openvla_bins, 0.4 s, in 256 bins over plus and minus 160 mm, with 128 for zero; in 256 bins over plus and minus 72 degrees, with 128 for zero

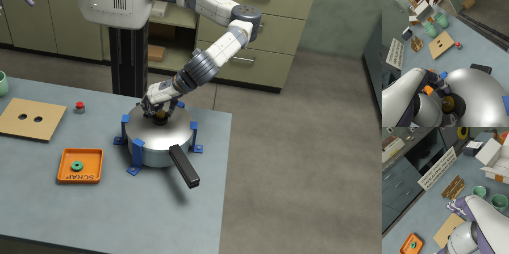R -506 -328 1111, 44 90 0, -89 44 -8, 96, tips 15 -12 123, 21 106 124, 4 106 125, -13 107 122, -28 104 102. L -92 -45 1174, -10 69 72, 99 16 -2, 36, tips 15 -21 125, 24 -72 125, 6 -72 125, -10 -41 63, -21 -40 57. Camera 1777, 9 -69 -72

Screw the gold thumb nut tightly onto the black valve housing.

128 128 128 128 128 128 255 128 128 128 128 128 128 128 128 128 128 128 128 128 128 128 128 128 128 134 86 83 96 128 128 128 128 128 128 128 128 128 128 128 129 128 128 129
